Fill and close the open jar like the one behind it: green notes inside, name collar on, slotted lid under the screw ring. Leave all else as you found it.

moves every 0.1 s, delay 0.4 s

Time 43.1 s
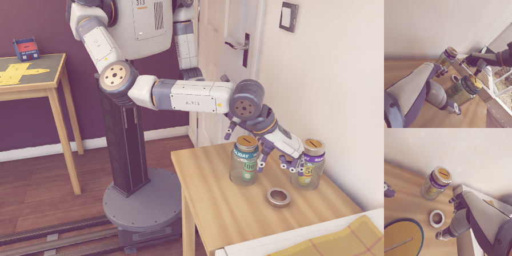C530 R557615395499600501599501487060t515496625i515598626m506544574r490540566l478539559e456568424 L541615435481531407402500520096t515510623i521396624m504396625r487395622l472397603e498615561

hold
hold
hold
hold
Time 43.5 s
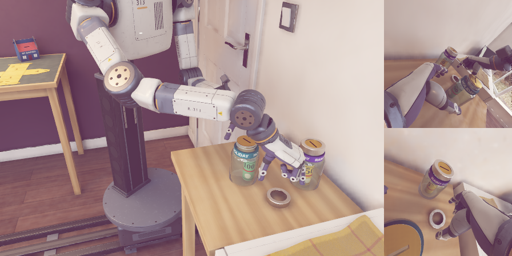C530 R558619393500600500599500485060t515496625i515598626m506544574r490540566l479539559e458569426 L541615435481531407402500520096t515510623i521396624m504396625r488395622l472397603e498615561

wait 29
Rt500499500i501501500m500500502
Rt500497500i503503500m499502516
Rt500495499i506505499m498516536
Rt500494499i507506499m499547545
Rm501557531
Rm502538511
Rm501520501
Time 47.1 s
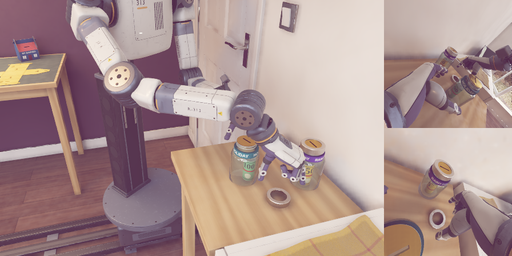C530 R558619394500600500599500485062t515494625i516600626m506543580r490540566l479539559e458569426 L541615435481531407402500520096t515510623i521396624m504396625r487395622l472397603e498615561

Rt500499500
Rm500505500
hold
hold
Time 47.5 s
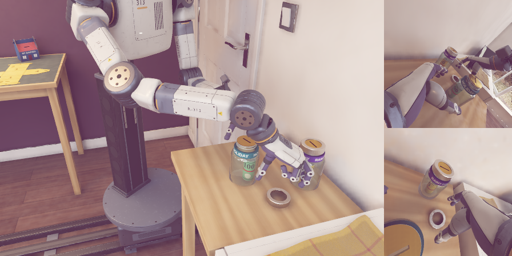C530 R558619393500600500599500485096t515489623i523604625m506598626r490540566l479539559e458569426 L541615435481531407402500520096t515510623i521396624m504396625r487395622l472397603e498615561

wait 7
Le514499505
Le527497509
Le533494510
Le533492508
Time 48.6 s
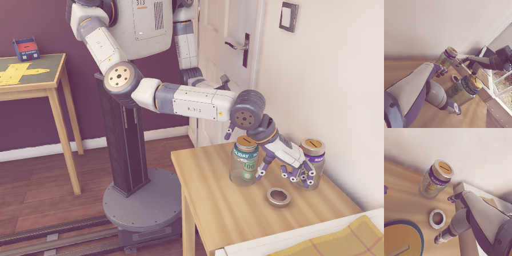C530 R558619394500600500599500485096t515488623i523604625m506606625r490540566l479539559e458569426 L541615435481531407402500520096t515510623i521396624m504396625r487395622l472397603e498615561

L500500500e534491507
Le535489506
Rt500505501i500498501m500498500 Li500501501m500501500r500501500e535486504
R501507500t500509502i500489501m500488500 L499502494t500502500i500498500m500498500r500498500l500499499e522489496
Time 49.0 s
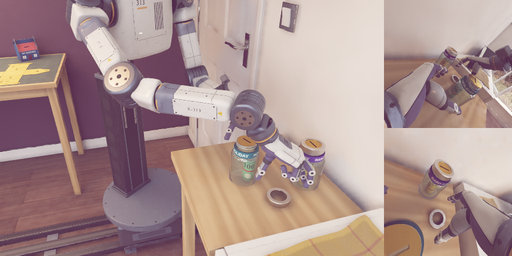C530 R558619393500600500599500485096t515488623i523604625m506606625r490540566l479539559e458569426 L541615435481531407402500520096t515510623i521396624m504396625r487395622l472397603e507614564

R500517501t500508501 L497505484e506495486
R500526501t500506500i501497499m500496499 L495508475e493499476
R500528500t500504500i501499499m500497500 L494510470l500501501e488499471
R500525500t500501500i501500500 L494510470l501501501e487497471
